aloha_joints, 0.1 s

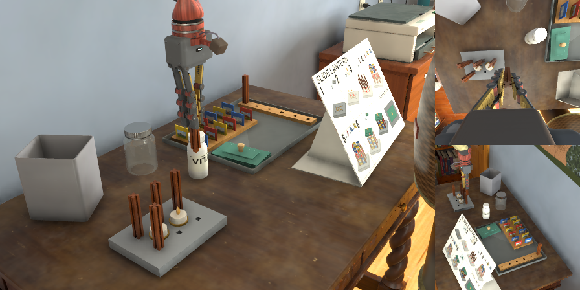R joints -16 35 30 72 0 43 39, 670 183 235, -1 0 -100, -38 -92 1, 15. Torso joints 399. Base. Camera 350 1041 629, 27 -85 -45, -96 -28 -3
[-0.278, 0.608, 0.526, 1.257, -0.002, 0.753, 0.673, 0.11, 0.399, 0.000, 0.000, 0.000]

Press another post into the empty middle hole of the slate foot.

[-0.351, 0.653, 0.503, 1.207, 0.007, 0.777, 0.739, 0.00, 0.399, 0.000, 0.000, 0.000]
